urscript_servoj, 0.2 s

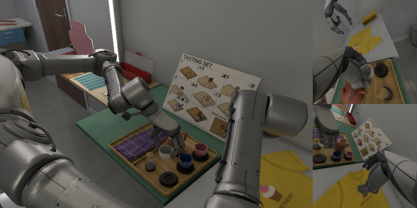R joints 46 77 -31 107 100 -66 -17, 626 -358 210, 1 2 -100, 59 81 2, 60, tips 12 13 134, 26 88 136, 7 89 135, -11 43 71. L joints 73 28 -79 121 43 -66 57, 497 -143 113, 1 -1 -100, -55 83 -1, 41, tips 14 -20 134, 26 -78 135, 7 -78 135, -11 -46 61. Torso joints 663. Base. Camera 144 -686 698, 43 74 -52, 86 -52 -2
servoj([0.8010, 1.3373, -0.5438, 1.8702, 1.7408, -1.1590, -0.2988]) # right
rq_move(107) # right
set_thumb([0.012, 0.013, 0.134]) # right
set_index([0.026, 0.088, 0.136]) # right
set_middle([0.007, 0.089, 0.135]) # right
set_ring([-0.011, 0.043, 0.071]) # right
servoj([1.2817, 0.4804, -1.3712, 2.1101, 0.7590, -1.1531, 1.0031]) # left
rq_move(153) # left
set_thumb([0.014, -0.020, 0.134]) # left
set_index([0.026, -0.078, 0.135]) # left
set_middle([0.007, -0.078, 0.135]) # left
set_ring([-0.011, -0.046, 0.061]) # left
set_torso([0.663])
set_base([0.000, 0.000, 0.0000])

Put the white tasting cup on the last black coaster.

servoj([0.8012, 1.3369, -0.5438, 1.8710, 1.7405, -1.1585, -0.2976]) # right
set_thumb([0.013, 0.013, 0.134]) # right
set_index([0.026, 0.089, 0.136]) # right
set_middle([0.007, 0.090, 0.136]) # right
set_ring([-0.011, 0.044, 0.071]) # right
servoj([1.2490, 0.3871, -1.4076, 2.0506, 0.6802, -1.1613, 1.0340]) # left
rq_move(190) # left
set_thumb([0.014, -0.029, 0.132]) # left
set_index([0.025, -0.073, 0.135]) # left
set_middle([0.007, -0.074, 0.134]) # left
set_ring([-0.011, -0.047, 0.061]) # left
set_base([0.000, 0.000, 0.0003])
